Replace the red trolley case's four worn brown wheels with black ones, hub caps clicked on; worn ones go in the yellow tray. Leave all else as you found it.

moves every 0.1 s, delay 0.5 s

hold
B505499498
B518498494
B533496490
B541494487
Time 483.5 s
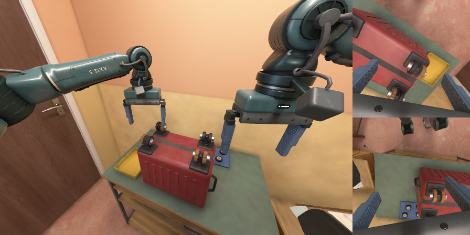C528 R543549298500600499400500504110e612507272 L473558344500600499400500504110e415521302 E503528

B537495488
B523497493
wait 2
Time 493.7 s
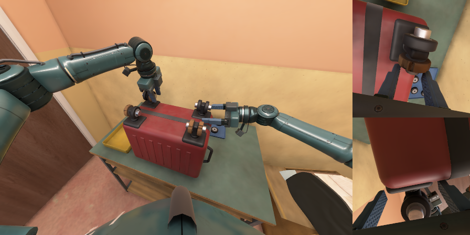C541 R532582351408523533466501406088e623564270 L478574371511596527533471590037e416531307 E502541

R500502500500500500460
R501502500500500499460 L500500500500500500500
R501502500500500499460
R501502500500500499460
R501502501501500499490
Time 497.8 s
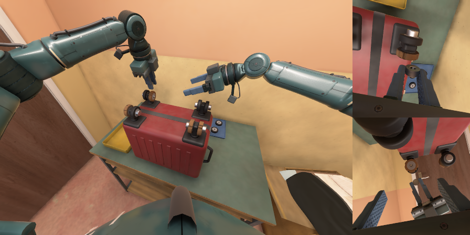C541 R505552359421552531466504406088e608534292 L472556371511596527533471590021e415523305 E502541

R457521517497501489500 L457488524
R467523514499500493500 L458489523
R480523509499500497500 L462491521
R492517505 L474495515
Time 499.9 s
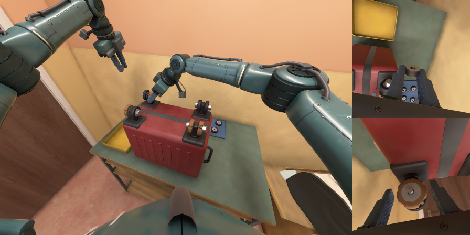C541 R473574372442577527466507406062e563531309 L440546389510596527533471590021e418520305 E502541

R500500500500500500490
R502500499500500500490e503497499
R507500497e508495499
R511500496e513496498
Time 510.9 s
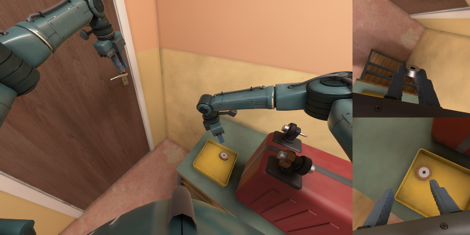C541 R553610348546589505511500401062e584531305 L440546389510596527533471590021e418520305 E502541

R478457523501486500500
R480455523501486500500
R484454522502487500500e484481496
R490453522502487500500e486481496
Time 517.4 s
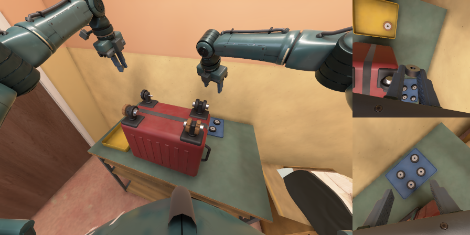C541 R548570378531586540572506431062e584518302 L440546389510596527533471590021e418520305 E502541

R510556508506484495500
R508556507506485495500
R506556505506486495500
R504555504506487495500
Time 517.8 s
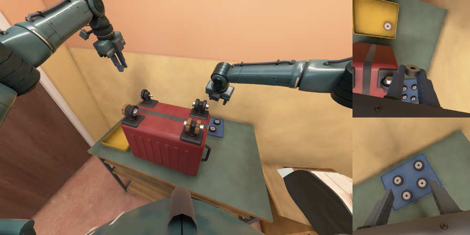C541 R558591383524582552587507450062e594527300 L440546389510596527533471590021e418520305 E502541

R502549503504491497500
R502540502502495498500
R501523501
hold
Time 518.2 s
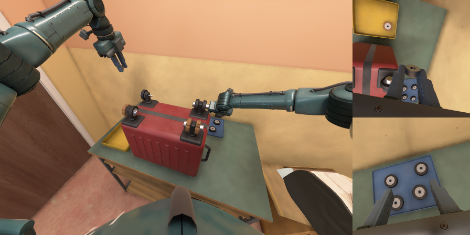C541 R562618386515575565597503474062e596540301 L440546389510596527533471590021e418520305 E502541

hold
hold
hold
hold
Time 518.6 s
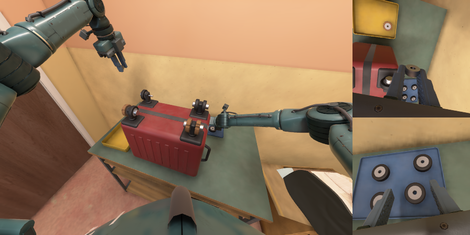C541 R563634387512572569599500483062e594551301 L440546389510596527533471590021e418520305 E502541

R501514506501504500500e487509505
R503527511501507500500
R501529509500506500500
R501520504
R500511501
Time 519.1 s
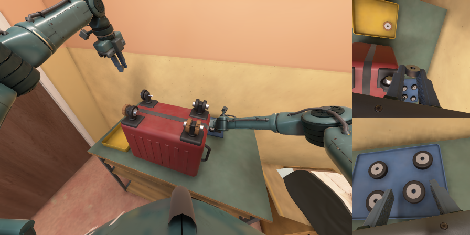C541 R563635387512572569599500483062e594552301 L440546389510596527533471590021e418520305 E502541

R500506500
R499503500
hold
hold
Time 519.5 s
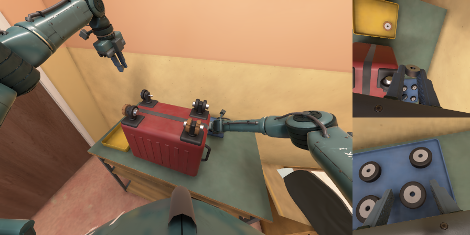C541 R563644390517571568597500476062e586559303 L440546389510596527533471590021e418520305 E502541

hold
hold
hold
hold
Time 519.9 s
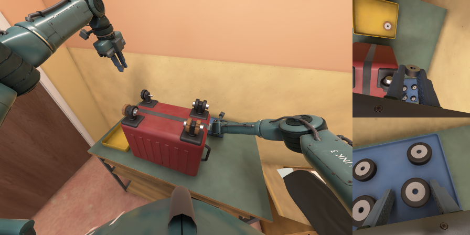C541 R564646390517571568597500476063e585560303 L440546389510596527533471590021e418520305 E502541

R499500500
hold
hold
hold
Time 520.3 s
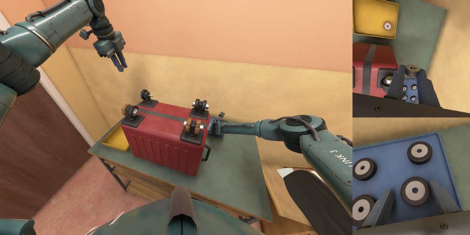C541 R563646390517571568597500476063e585560303 L440546389510596527533471590021e418520305 E502541

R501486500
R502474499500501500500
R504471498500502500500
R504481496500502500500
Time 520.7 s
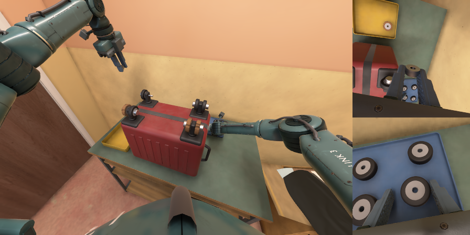C541 R563646390517571568597500476062e585560303 L440546389510596527533471590021e418520305 E502541

R503490498
hold
hold
hold
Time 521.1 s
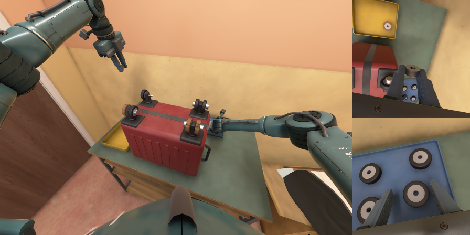C541 R564638390517571568597500475062e589555303 L440546389510596527533471590021e418520305 E502541

R501513501500501500500
R502524503
R501526503
R501518503
R500511501
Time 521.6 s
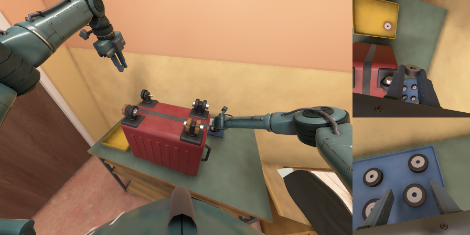C541 R565636389518571568597500474062e591553302 L440546389510596527533471590021e418520305 E502541

R500506500
hold
hold
R500500500
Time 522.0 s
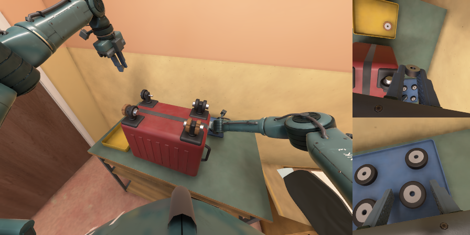C541 R565645390519571568596500473062e586560303 L440546389510596527533471590021e418520305 E502541

hold
R500500500500500500460
R500500500500500500460
R500500500500500500460
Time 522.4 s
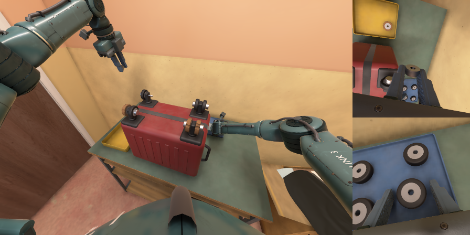C541 R565646390519571568596500473062e586561303 L440546389510596527533471590021e418520305 E502541

R500500500500500500460
R500500500500500500490
R500500500500500500490
R500498500500500500490
R500488500499501503500
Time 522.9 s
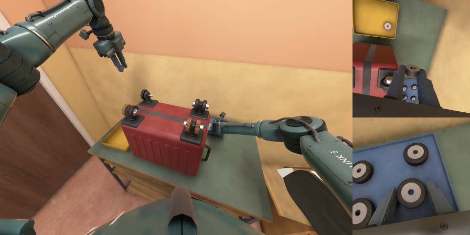C541 R565646390519571568596500473049e586561303 L440546389510596527533471590021e418520305 E502541

R500476500499503506500
R500463499499505509500e518473498
R498454498499506512500e521468496
R498447497498506515500e524464492
R497444496497507516500e524467489
R496443496496508517500e520470489 Le500499500
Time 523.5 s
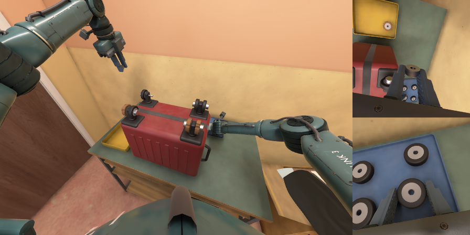C541 R565643390517572567596503472048e589557302 L440546389510596527533471590021e418520305 E502541

R494445495496509517500
R492444494496510518500
R489444492496510519500
R485445492495511519500
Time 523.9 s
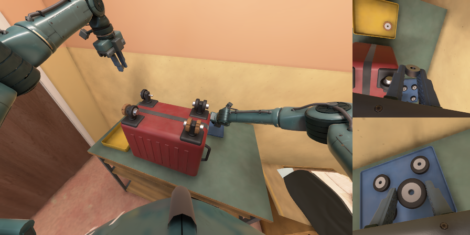C541 R564621389508576564590521462048e598544300 L440546389510596527533471590021e418520305 E502541

R481447491494512519500e504481494
R475450489494512520500e501482496
R469453488494512521500e498483498
R462459486493512521500
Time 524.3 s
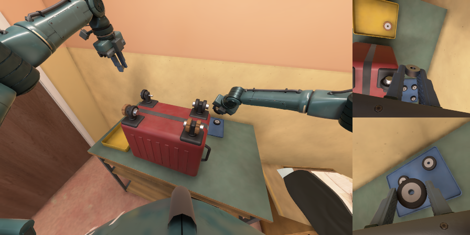C541 R561597386497581559576541449048e605534295 L440546389510596527533471590021e418520305 E502541

R456463486493512521500
R451470485492512520500
R448475485492512520500e485491508
R445481486492512519500e482491509
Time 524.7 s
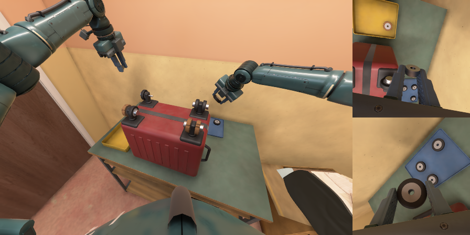C541 R551576382483582554552554434048e606527293 L440546389510596527533471590021e418520305 E502541

R444484487493511519500e481494510
R442488487493510518500e479497511
R443491488492510518500e476497512
R442494489492509517500e473499513
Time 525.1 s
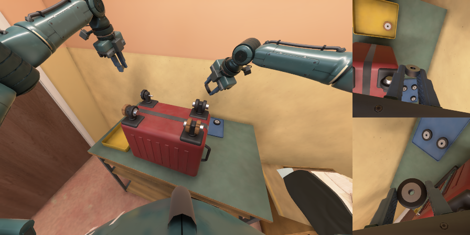C541 R534564377470581550526557422048e601523295 L440546389510596527533471590021e418520305 E502541

R442497491492509516500e471501513
R442504493492508516500e469505513
R446510496492507515500e468509513
R459520500493506513500
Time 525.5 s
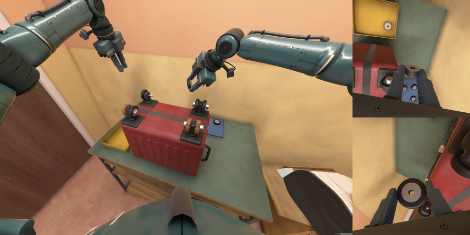C541 R510558371457577547498551414048e592521300 L440546389510596527533471590021e418520305 E502541

R473524504494505511500
R488518504
R497507502499501502500
hold
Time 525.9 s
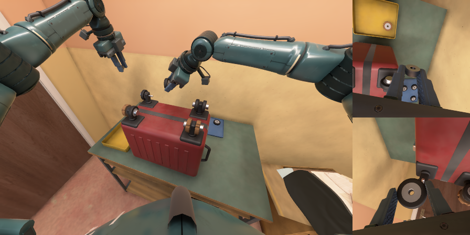C541 R484559367444571544475536410048e579522305 L440546389510596527533471590021e418520305 E502541

hold
hold
hold
R501511504
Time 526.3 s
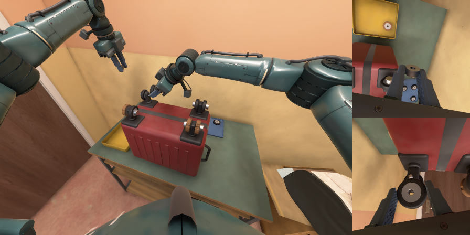C541 R477565368439567542468528410048e575528307 L440546389510596527533471590021e418520305 E502541

R502522507500499501500
R501523507
R501515505
R498507502
R497503502
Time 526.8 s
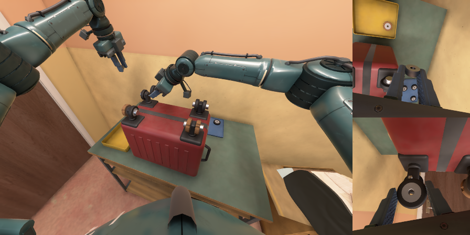C541 R477567369440567543468528410048e575529307 L440546389510596527533471590021e418520305 E502541

R494501503
R491500503
R488500503
R488499504e486497502
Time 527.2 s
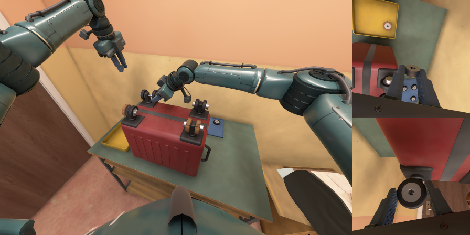C541 R477574371438567542468528409048e574533308 L440546389510596527533471590021e418520305 E502541

R492500503
hold
hold
hold
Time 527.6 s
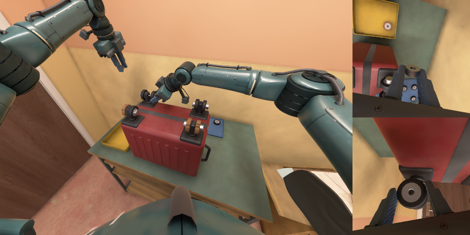C541 R474574372439567542468528409048e570534309 L440546389510596527533471590021e418520305 E502541

R500500500500500500540
hold
R500499500
hold
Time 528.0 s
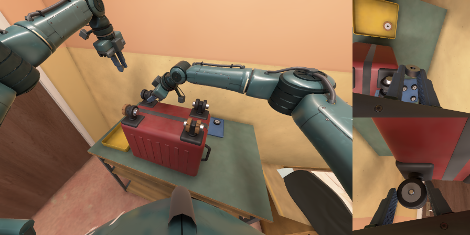C541 R472574373439567542468528409048e568533309 L440546389510596527533471590021e418520305 E502541

hold
hold
hold
hold
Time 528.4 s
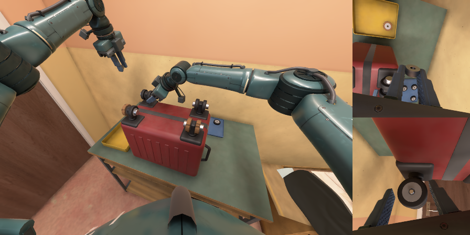C541 R472574373439567542468528409073e568533309 L440546389510596527533471590021e418520305 E502541

R500498499 L502500499
R501489496 L509502495
R504478492 L518504490
R514469487499500502500 L529506484
R527467485499500505500 L535508480
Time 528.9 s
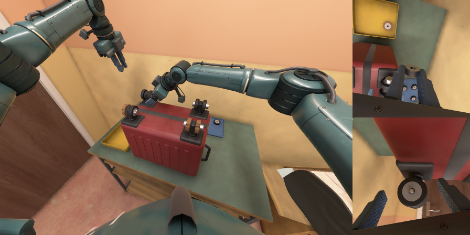C541 R472574373439567542468528409088e568533309 L440546389510596527533471590021e418520305 E502541

R540472483499499509500e550495486 L537509479
R548480483500499512500 L533509481500499500500
R552488484499499514500 L529509483
R553495485499498515500 L526510485
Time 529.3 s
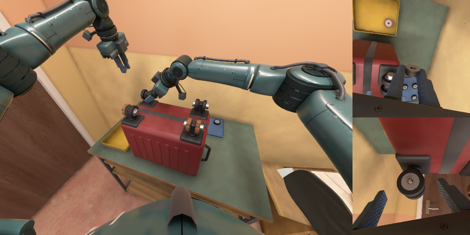C541 R474566370438566542468527409088e572529308 L447547385510596528533471590021e416521305 E502541

R553500485498498516500 L524511486
R553505485498497517500e547536464 L523512487500500499500
R552510485498497517500e541538461 L522514489
R550516486498497517500e533542460 L521518490
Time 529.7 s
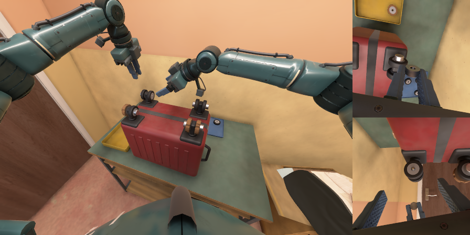C541 R495556362427554540464520409088e595531301 L463552376509596528532471590021e414523305 E502541

R545525488498497516500e524545462 L520525493
R538532490498497515500e515541467 L518528496
R524540494498497511500e506535477 L512531500
R511541498499498506500 L507528503
